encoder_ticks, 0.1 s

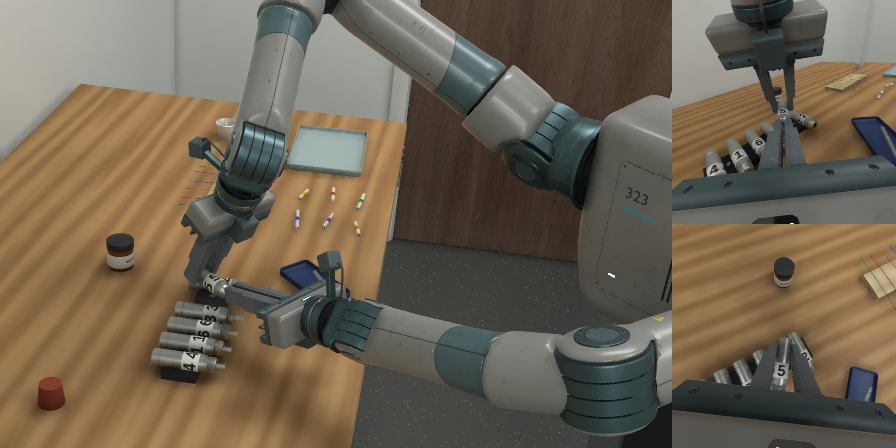R joints -30 126 11 118 88 -73 135, 482 -555 68, 0 -42 -91, -100 0 0, 24. L joints 87 -15 -109 79 -43 -5 -45, 483 -474 66, -1 -97 -26, -100 1 0, 5. Torso joints 561. Camera 1325 427 876, -66 -57 -48, -68 73 8
1707,3479,2176,3390,3053,1219,3581,24,3035,1877,806,2947,1555,1989,1533,5,561

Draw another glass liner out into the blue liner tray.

1708,3479,2176,3390,3054,1218,3580,0,3049,1905,794,2992,1561,1967,1533,0,561
